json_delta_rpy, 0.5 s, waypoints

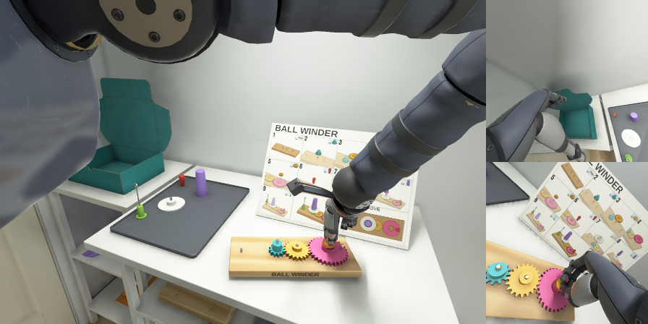R 320 -495 72, 2 0 -100, 95 -30 2, 1, tips 14 36 123, 22 56 124, 5 48 121, -10 40 61, -21 40 55. L 605 38 549, 0 0 -100, -100 0 0, 96, tips 15 12 123, 21 -106 124, 4 -106 125, -13 -107 122, -28 -104 102. Camera -181 -282 476, 92 -1 -39, -1 -100 0

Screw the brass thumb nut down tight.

{"right": {"position": {"x": 4.8, "y": -3.9, "z": -4.9}, "rotation": {"roll": -0.2, "pitch": -0.1, "yaw": 0.1}, "grip": 0.00, "thumb": {"thumb_x": 3.6, "thumb_y": 21.2, "thumb_z": -8.5}, "index": {"index_x": -1.0, "index_y": -7.4, "index_z": -2.3}, "middle": {"middle_x": 0.0, "middle_y": -0.6, "middle_z": -0.1}, "ring": {"ring_x": 0.0, "ring_y": 0.9, "ring_z": -3.8}, "little": {"little_x": -0.2, "little_y": 0.8, "little_z": -2.7}}, "left": {"position": {"x": 3.9, "y": -6.1, "z": -0.6}, "rotation": {"roll": 0.2, "pitch": 0.2, "yaw": 0.0}}}
